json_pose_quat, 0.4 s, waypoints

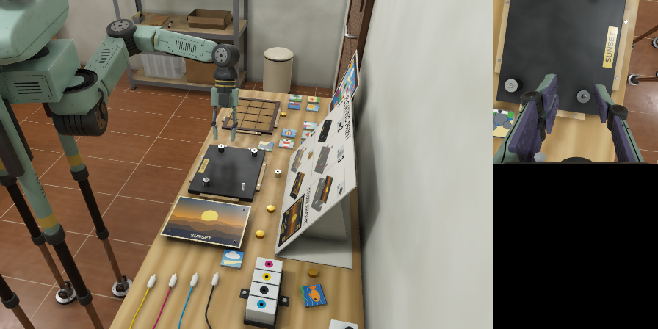R 614 101 88, -6 -37 -93, -99 14 1, 44. Base. Camera 589 -902 757, 8 78 -62, 100 -9 1
{"arm": {"position": [0.614, 0.101, 0.088], "rotation": [0.147, 0.643, -0.742, 0.120], "gripper": 0.044}, "base": [0.000, 0.000, 0.000]}

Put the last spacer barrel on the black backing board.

{"arm": {"position": [0.635, 0.083, 0.089], "rotation": [0.205, 0.353, -0.910, 0.077]}}
